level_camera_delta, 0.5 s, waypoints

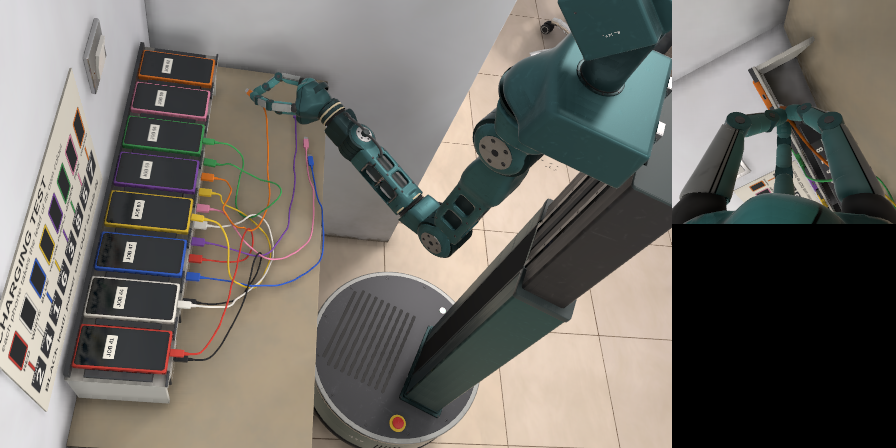R 17 1116 915, -95 22 23, -7 57 -82, 0, tips 0 -4 149, 9 5 152, -9 5 152. Base. Camera 1228, 15 87 47, 99 -17 0

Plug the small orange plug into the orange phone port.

R486482500476470516501t500503498i483492490m517492489 B500500500
